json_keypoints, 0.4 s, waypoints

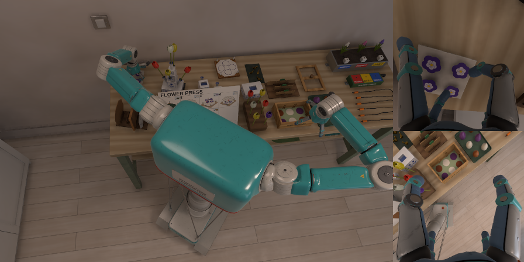R 419 -304 355, 34 -1 -94, -66 -71 -23, 126, tips 0 -80 119, 80 0 119, 0 80 119, -80 0 119. L 332 676 51, -1 0 -100, 1 -100 0, 49, tips 0 32 112, 94 0 111, 0 -31 111, -95 0 110. Base. Camera -382 -121 1390, 40 20 -89, 52 -86 4
{"right": {"points": [378.5, -302.9, 467.7, 467.4, -251.6, 371.8, 370.8, -355.7, 337.8], "thumb": [0.0, -79.8, 118.8], "index": [80.1, 0.0, 118.9], "middle": [0.0, 80.2, 119.1], "ring": [-80.0, 0.0, 118.8]}, "left": {"points": [333.3, 676.5, 171.3, 332.6, 641.5, 51.5, 331.8, 710.4, 51.2], "thumb": [0.0, 31.6, 112.3], "index": [93.6, 0.0, 110.9], "middle": [0.0, -30.7, 111.5], "ring": [-94.9, 0.0, 109.8]}, "base": [0.0, 0.0, 0.000]}

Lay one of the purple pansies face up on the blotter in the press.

{"right": {"points": [378.6, -302.9, 467.7, 467.5, -251.6, 371.8, 370.8, -355.7, 337.8], "thumb": [0.0, -79.3, 119.5], "index": [80.2, 0.0, 118.8], "middle": [0.0, 81.1, 118.7], "ring": [-79.8, 0.0, 119.5]}, "left": {"points": [332.8, 673.8, 159.1, 333.0, 638.9, 39.2, 330.4, 707.5, 38.9], "thumb": [0.0, 31.2, 112.0], "index": [95.6, 0.0, 108.8], "middle": [0.0, -30.7, 111.6], "ring": [-97.2, 0.0, 107.6]}}
